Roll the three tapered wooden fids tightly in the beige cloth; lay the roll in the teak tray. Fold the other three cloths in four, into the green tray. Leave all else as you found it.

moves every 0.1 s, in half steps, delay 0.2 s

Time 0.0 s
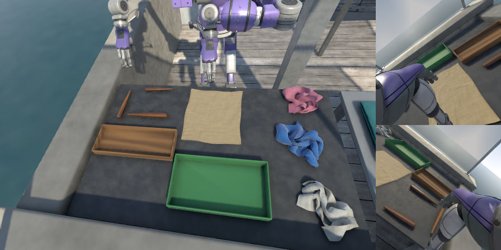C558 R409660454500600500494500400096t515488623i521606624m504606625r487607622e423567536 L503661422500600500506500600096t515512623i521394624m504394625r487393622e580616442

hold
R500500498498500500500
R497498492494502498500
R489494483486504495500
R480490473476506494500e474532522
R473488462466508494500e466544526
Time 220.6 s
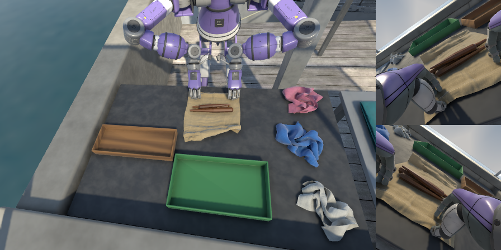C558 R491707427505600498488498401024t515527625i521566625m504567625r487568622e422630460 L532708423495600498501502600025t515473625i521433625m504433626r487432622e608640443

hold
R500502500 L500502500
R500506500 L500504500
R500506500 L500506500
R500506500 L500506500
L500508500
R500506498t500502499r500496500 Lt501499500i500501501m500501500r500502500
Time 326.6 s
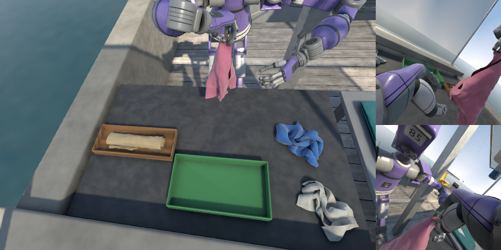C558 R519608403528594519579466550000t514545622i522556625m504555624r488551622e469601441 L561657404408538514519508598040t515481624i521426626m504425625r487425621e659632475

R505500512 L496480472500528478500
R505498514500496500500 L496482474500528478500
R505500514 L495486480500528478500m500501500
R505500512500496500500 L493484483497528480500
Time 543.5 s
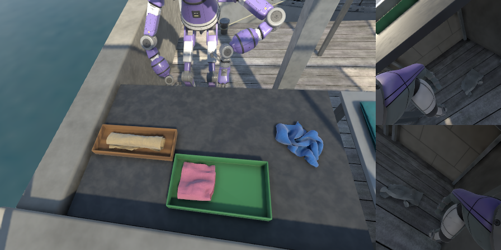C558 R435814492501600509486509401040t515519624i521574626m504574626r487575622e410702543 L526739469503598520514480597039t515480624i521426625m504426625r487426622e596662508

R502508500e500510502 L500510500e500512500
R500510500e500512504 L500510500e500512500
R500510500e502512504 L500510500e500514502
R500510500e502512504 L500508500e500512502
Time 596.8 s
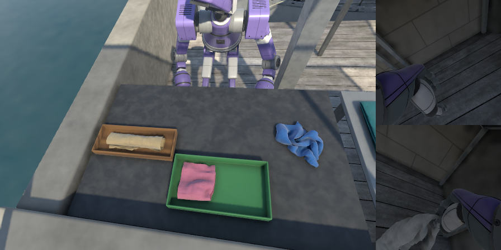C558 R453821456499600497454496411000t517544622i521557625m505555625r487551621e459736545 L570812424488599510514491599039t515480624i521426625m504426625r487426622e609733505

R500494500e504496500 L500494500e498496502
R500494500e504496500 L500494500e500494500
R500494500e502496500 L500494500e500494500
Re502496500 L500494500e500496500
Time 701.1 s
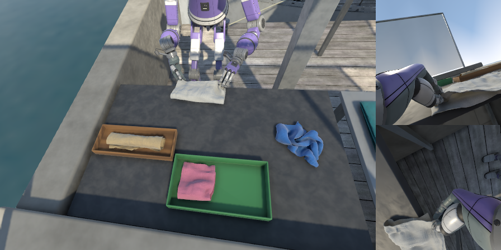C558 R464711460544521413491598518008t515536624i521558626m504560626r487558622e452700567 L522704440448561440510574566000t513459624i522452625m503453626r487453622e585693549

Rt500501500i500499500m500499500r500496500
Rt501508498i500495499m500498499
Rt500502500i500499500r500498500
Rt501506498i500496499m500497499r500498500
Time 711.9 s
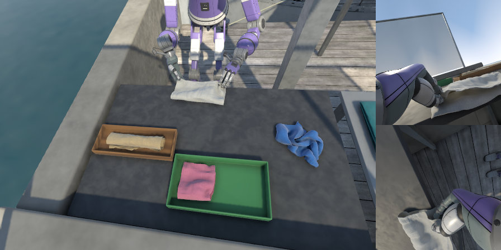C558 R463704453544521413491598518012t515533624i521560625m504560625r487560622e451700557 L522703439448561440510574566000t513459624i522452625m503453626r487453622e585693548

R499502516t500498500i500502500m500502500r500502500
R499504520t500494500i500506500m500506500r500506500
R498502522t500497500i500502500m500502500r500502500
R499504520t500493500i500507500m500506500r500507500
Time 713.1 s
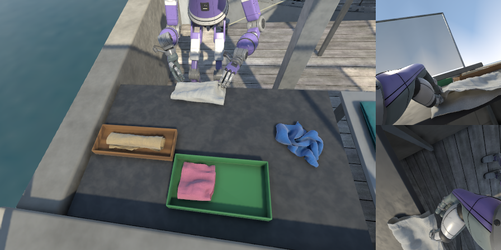C558 R463707461544521413491598518042t515519624i521576625m504576625r487576622e451700567 L522703439448561440510574566000t513459624i522452625m503453626r487453622e585693548

R503516486t500498500i500501500m500501500r500501500e503500492
R503512486t500496500i500504500m500504500r500504500
R503506490
R500502494
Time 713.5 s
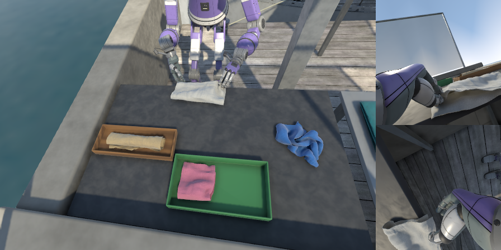C558 R463711461544521413491598518051t514514624i521580625m504580625r487581622e451700568 L522703439448561440510574566000t513459624i522452625m503453626r487453622e585693548

hold
hold
R500500500
hold
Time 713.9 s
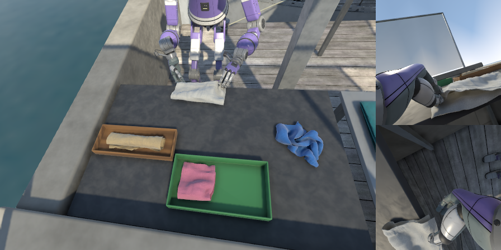C558 R463712459544521413491598518055t514512624i521582625m504582625r487583622e451701567 L522703439448561440510574566000t513459624i522452625m503453626r487453622e585693548

R500500494
R501500488
R501500484
R501498482t501501500i500499500m500499500r500499500
R501494482
R501490488t500503500i500497500m500497500r500497500
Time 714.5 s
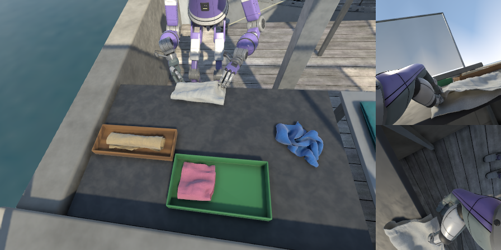C558 R464712457544521413491598518055t514512624i521582625m504582625r487583622e451700565 L522703439448561440510574566000t513459624i522452625m503453626r487453622e585693548

R500486494t500504500i500498500m500499500
R500480498t501512499i500494500m500497500r500495500
R498480498t500503500i500496500m500496500
R498482498t500506500i500496500m500497500r500495500
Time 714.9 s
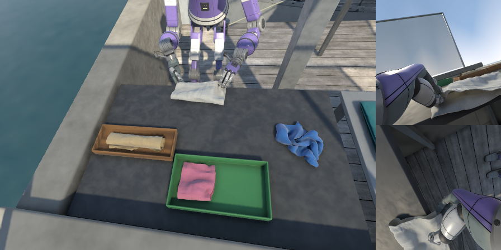C558 R464710454544521413490598518051t515514624i521580625m504580625r487581622e451700561 L522703439448561440510574566000t513459624i522452625m503453626r487453622e585693548

R500482498t499499500r500498500
R500484498t500503500i500495500m500495500r500495500
R500488498t500502500
R500492498m500495500
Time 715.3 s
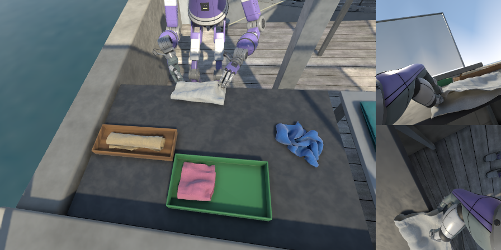C558 R463707454544521413490598518041t515520624i521576625m504577625r487576622e451700559 L522703439448561440510574566000t513459624i522452625m503453626r487453622e585693548

Rt500504500i500498500m500499500r500495500
R500498500t501512498i500493499m500497499r500495500
Rt500502500i500498500m500499500r500498500
Rt500509498i500494499m500496499r500496500
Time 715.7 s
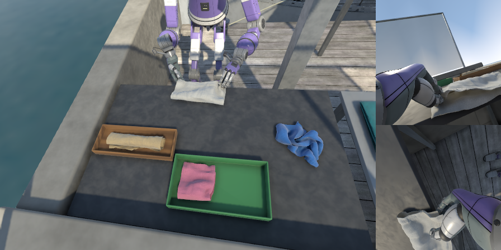C558 R463704453544521413491598518034t515523624i521571625m504572625r487571622e451700558 L522703439448561440510574566000t513459624i522452625m503453626r487453622e585693548

R500500498t499498501i500499501m500497501r500498500
Rm500496501
R500500498t500498500i500501500m500501500r500497500
Rt501509498i500494498m500497499r500496500
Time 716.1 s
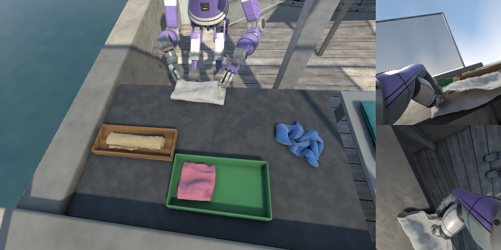C558 R463704454544521413491598518022t516530623i521566625m504570625r487567622e451700558 L522703439448561440510574566000t513459624i522452625m503453626r487453622e585693548

Rt500501501i500497500m500497500r500498500
R500502498t500501500i500499500m500499500r500497500
Rt500506498i500496499m500497499r500497500
R500502498t500502500i500498500m500496500r500498500
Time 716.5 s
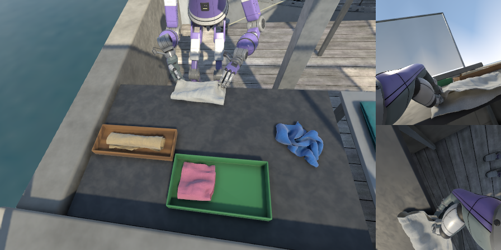C558 R463704453544521413491598518016t516534623i521562624m504566625r487563622e451700558 L522703439448561440510574566000t513459624i522452625m503453626r487453622e585693548

R500504498i500497501r500497500
R500506498t499498502m500497501
R500506498t500501501i500496500m500496500r500496500
R500508498t500503500i500495500m500495500
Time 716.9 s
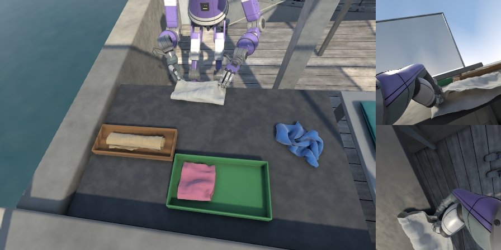C558 R463705453544521413491598518012t515534623i521561625m504562625r487560622e451700558 L522703439448561440510574566000t513459624i522452625m503453626r487453622e585693548

R500510498t500505500i500494500m500495500r500495500
R500508500t500505500i500495500m500495500r500494500
R500504500i500494500m500495500r500494500
R500502500t500504500i500494499m500495500r500494500
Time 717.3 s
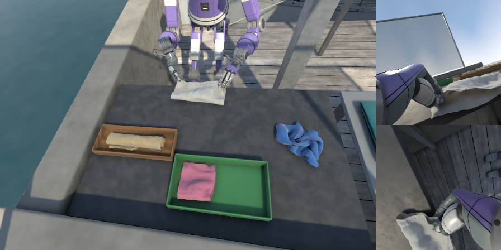C558 R464706452544521413490598518005t515536624i521556626m504557625r487556622e452700558 L522703439448561440510574566000t513459624i522452625m503453626r487453622e585693548

Rt500506500i500493499m500495500r500495500
Rt500507499m500494499
Rt500503499m500493499
Rt501516495i499491497m500495497
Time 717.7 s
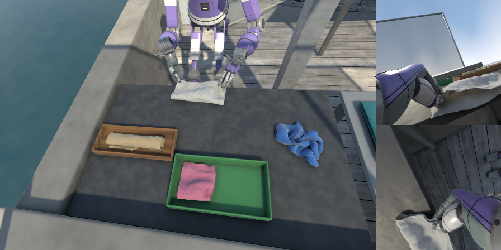C558 R464707452544521413491598518000t515538625i522552626m504553626r487549622e452700558 L522703439448561440510574566000t513459624i522452625m503453626r487453622e585693548

Rt502527489i498486494m500492495
Rt504535484i497482491m501491494
hold
Ri497483492
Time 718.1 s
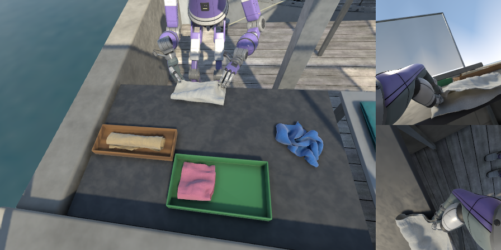C558 R464707452544521413491598518000t515538626i522550625m504552626r487547622e452700558 L522703439448561440510574566000t513459624i522452625m503453626r487453622e585693548

hold
hold
Lt504480492i498510495m502504497r500498500
Lt503493497i499500499m501497499r500494500
Lt502502500i499490502m501492500r500493499
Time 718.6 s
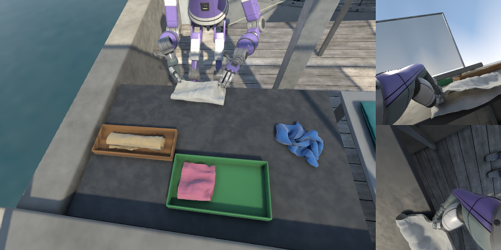C558 R464707452544521413491598518000t514539625i521550626m505551626r487547622e452700558 L522703439448561440510574566000t513459624i522452625m503453626r487453622e585693548

Lt501504500i499493500m500492500r500493500
Li499496500m500494500r500495500
Li499499499m500497500
Lm500499500
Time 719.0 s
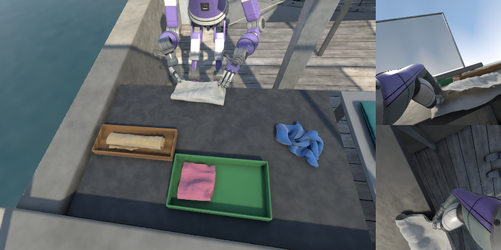C558 R464707452544521413491598518000t514539625i520550626m505551626r487547622e452700558 L522703439448561440510574566000t515460624i521444626m504446625r487446621e585693548

Lt500503500i500498500m500498500r500497500
hold
L500498500t500503500i501497500m500498500r500497500
Lt500503500i500497500m500497500r500497500
L500498500r500497500
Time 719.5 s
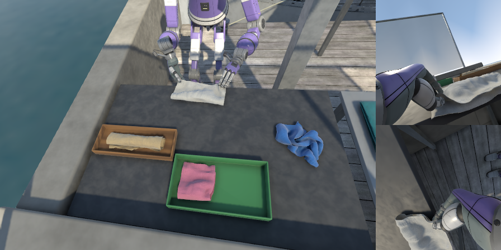C558 R464707452544521413491598518000t514539625i520550626m505551626r487547622e452700558 L522703439448561440510574566008t515465624i521442626m504441625r487441621e585693548

hold
Lt501503500i500498500m500498500r500498500
Lt501503500i500497500m500497500r500497500
L500498500r500498500
Lt500504500i500495500m500496500r500496500
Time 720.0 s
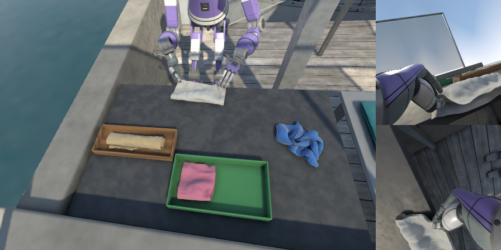C558 R464707452544521413491598518000t514539625i520550626m505551626r487547622e452700558 L522703439448561440510574566014t515468624i521439625m504439625r487438621e585693548

L502496502t500502500i500497500r500498500
L508496505t500505500i500495500m500495500r500495500
L512496507t500502500i500498500m500498500r500498500
L515494509t500506500i500495500m500494500r500494500
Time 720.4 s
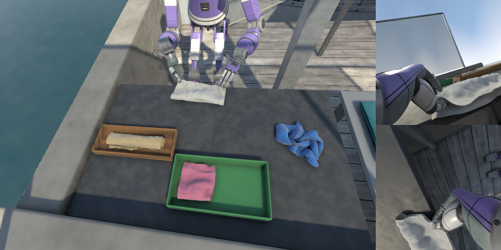C558 R463707452544521413491598518000t514539625i520550626m505551626r487547622e452700558 L522702439448561440510574566022t515472624i521434625m504434625r487434621e586693548

L517494513t500502500i500498500m500498500r500498500
L521494516t500506500i500494500m500494500r500494500
L523492516t500502500i500498500m500498500r500498500
L523490516t500505500i500495500m500495500r500495500
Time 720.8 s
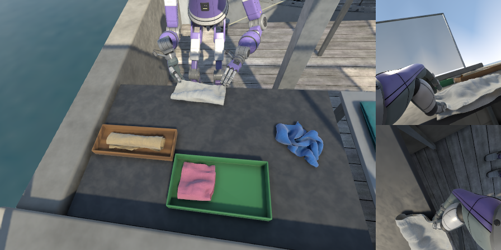C558 R464707452544521413491598518000t514539625i520550626m505551626r487547622e452700558 L525701440449561440511574566030t515475624i521430625m504430625r487430622e589692550

L521488518t500502500i500499500m500499500r500498500
L519488517t500504500i500497500m500497500r500496500
L517488515i500498500
L515490511
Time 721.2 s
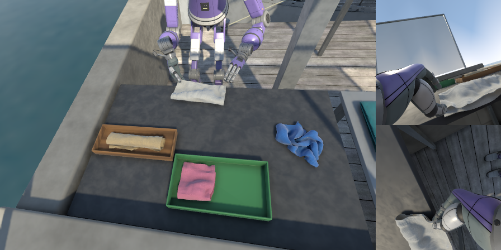C558 R464707452544521413491598518000t514539625i520550626m505551626r487547622e452700558 L529700444449561440510574566039t515480624i521426626m504426625r487425622e593690554

L509494509
L504498504
hold
hold
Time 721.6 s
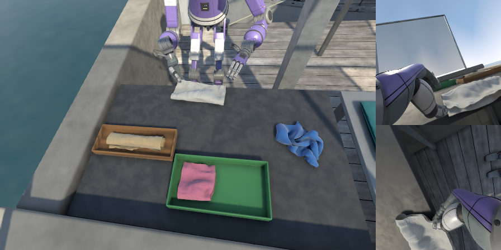C558 R464707452544521413491598518000t514539625i520550626m505551626r487547622e452700558 L533697447448561440510574566044t515482624i521424626m504424625r487423622e596687557

R502490498499500508500e492498495 L502494502
R502480496499500516500 L504486504
R502470494496498524500 L504482506502500500500
R503462492494496530500 L504480506
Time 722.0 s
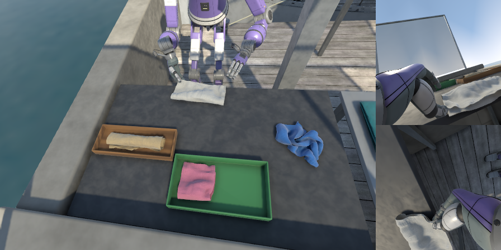C558 R464707452544521413490598518000t514539625i520550626m505551626r487547622e451700558 L533697447448561440511574566044t515482624i521424626m504424625r487423622e597687557

R503460492494494530500 L504478506502502500500
R505460492494494532500 L506476506
R507462492494494532500 L504478504502500502500
R507460492494494530500e484492469 L504478504504500502500
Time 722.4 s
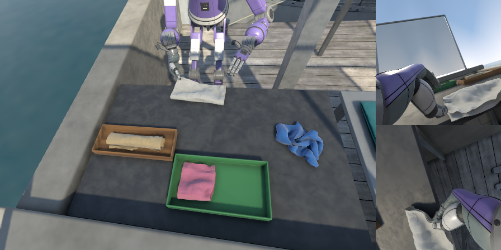C558 R464699451541527413469594514000t514539625i520550626m505551626r487547622e449699553 L534692449448562441511574567044t515482624i521424626m504424625r487423622e598686558

R505460492494494530500 L502478502
R505462490496494532500 L502478500502500500500t500501500m500499500
R509462491496492530500 L500480500502500502500
R511462491496490530500 L500482500504502502500i500499500
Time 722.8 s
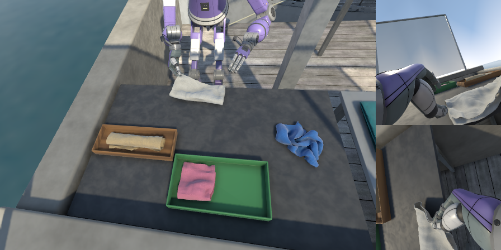C558 R465691449538532413448585509000t514539625i520550625m505551626r487547622e446697547 L535688450447562442510572568044t515482624i521424626m504424625r487423622e600685557

R511462491494490530500 L500480498
R511462491494490530500e484482465 L500482498502502502500t500501500m500499500r500499500
R513464491496490530500e485480463 L500482498504502502500i500499500
R513464489496488530500 L500482498t500502500i500499500
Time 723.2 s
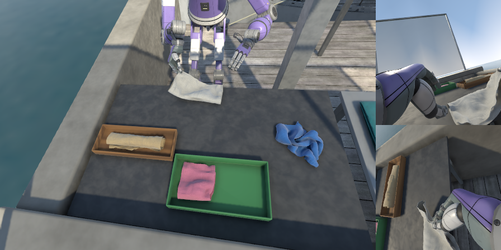C558 R467683447536538415430571502000t514539625i520550625m505551626r487547622e445694539 L535683450446563444510571570045t515483624i521423626m504423625r487423622e602683556

R513464489496488530500 L500484498502502500500
R513464491496488530500 L500484498502502502500i500499500m500499500r500499500
R513466491496486528500 L500484496504502502500
R511466491496486528500 L500482496504502502500i500499500r500499500
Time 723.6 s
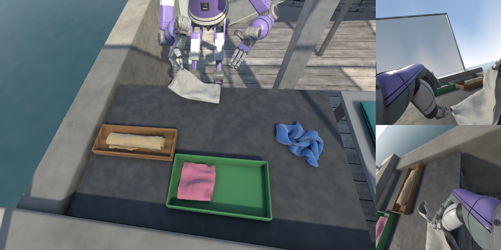C558 R469675445533543416416553494000t514539625i520550625m505551626r487547622e442690531 L535680449445563446510570571048t515485624i521422626m504422625r487422622e604682554

R509466493496486528500e480476471 L500482498504502502500
R507464492494484528500 L500482498504502502500
R504464494494484528500 L500482496504504502500
R502468496494484526500 L500482496
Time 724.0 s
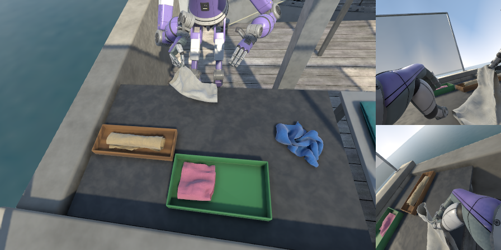C558 R472669444532548418408537486000t514539625i520550625m505551626r487547622e439686525 L535676449443564448510568572049t515485624i521421626m504421625r487421622e606680551

R500468496494482526500 L500484496502502502500
R498470496494482526500 L498484498504502502500
R496470496492482526500 L498484498504502502500
R496472496492482526500e465476491 L498484496504502502500e513484485
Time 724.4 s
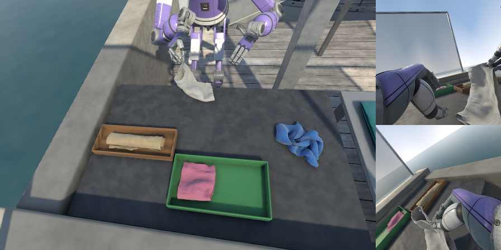C558 R472661442532551420405515471000t514539625i520550625m505551626r487547622e434681521 L535672448441564451511566574049t515485624i521421626m504421625r487421622e608677548

R496474496494482526500e465476491 L498484496502502502500
R496474496494482526500e464476495 L496484496502502502500
R496474498494480524500e464478499 L494486498504504502500
R494472498492478524500e462476501 L494484496504504504500
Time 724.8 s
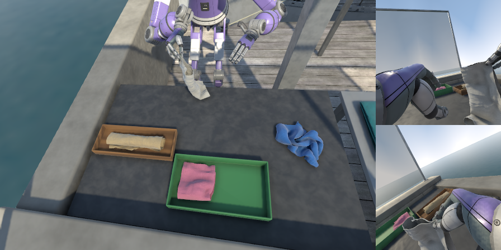C558 R472656442532553422408497461000t514540625i520550625m505551626r487547622e427676519 L534669448440565453511565575049t515485624i521421626m504421625r487421622e610675545

R494474498494478522500e462476503 L496484496504502504500
R494472498494478522500 L496484496504502502500
R492470497496478522500 L494482496504504502500
R492470497497476520500 L494482494504504504500
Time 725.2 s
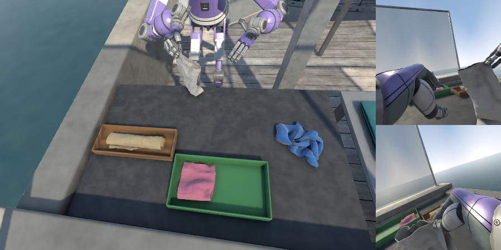C558 R471650441534556425419477446000t514540625i520550625m505551626r487547622e420671519 L533666447437564457511563577049t515485624i521421626m504421625r487421622e612673542

R492468497499474518500 L494482494504502504500
R490466497501472518500 L492480495506504504500
R490464497503472514500 L492478495506504504500
R490462497505472510500e460452505 L493476491506504504500
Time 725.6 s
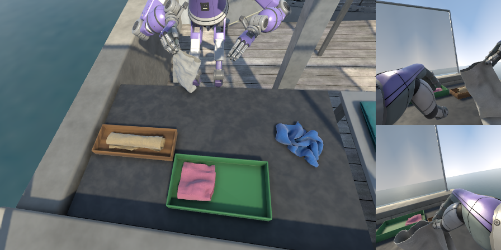C558 R469643441538561430434465434000t514540625i520550625m505551626r487547622e411665520 L532662446434564460511561578049t515485624i521421626m504421625r487421622e612670538

R490460497507470511500 L491476491508504507500
R488462497507470511500 L488476493508506507500
R488462499509470509500 L489476491508506507500
R490462499510470507500 L489476491510506507500
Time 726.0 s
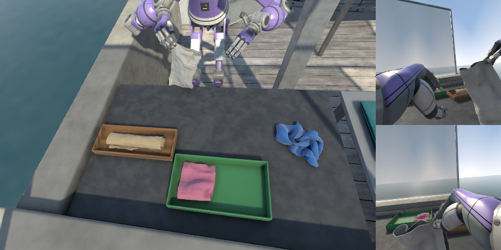C558 R468636440545567441453462420000t514540625i520550625m505551626r487547622e403655521 L530657445431563465512557581049t515485624i521421626m504421625r487421622e613667533

R490464497510470507500 L487476491509506509500
R490464497510472507500 L487478491507504509500
R492472499508478507500 L490484493506504506500
R494480500506486504500 L494488496
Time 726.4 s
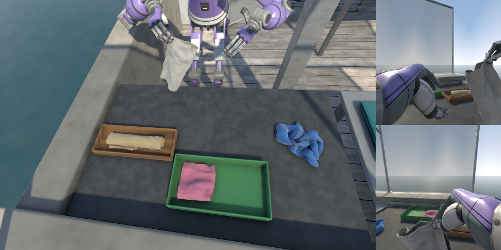C558 R466628441553573457474465410000t514540625i520550625m505552626r487547622e398646522 L527652443426561473513553584049t515485624i521421626m504421625r487421622e613665527

R498492500504494502500 L498494498502502502500
L498498498502500500500
hold
R500500500
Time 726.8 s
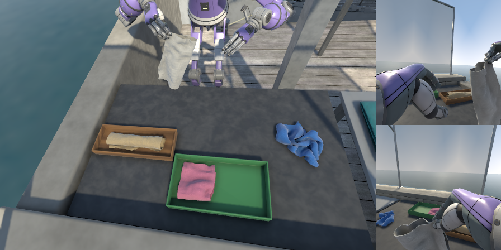C558 R464623441554577466485469406000t514540625i520550625m505552626r487547622e398642520 L525649442424560476513551585049t515485624i521421626m504421625r487421622e612664524

hold
hold
hold
hold
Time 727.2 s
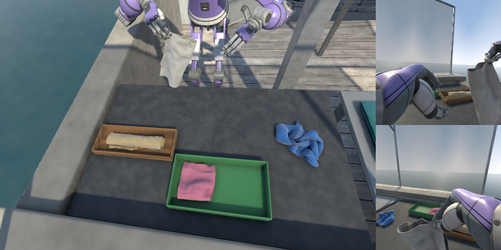C558 R464623441554577466486469406000t514540625i520550625m505552626r487547622e398642520 L525649442424560476513550586049t515485624i521421626m504421625r487421622e612664524

hold
hold
hold
hold
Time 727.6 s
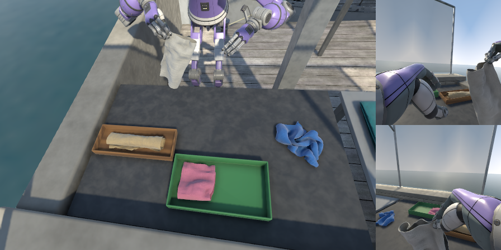C558 R464623441554577466486469406000t514540625i520550625m505552626r487547622e398642520 L525649442424560476513550586049t515485624i521421626m504421625r487421622e612664524

hold
hold
hold
hold
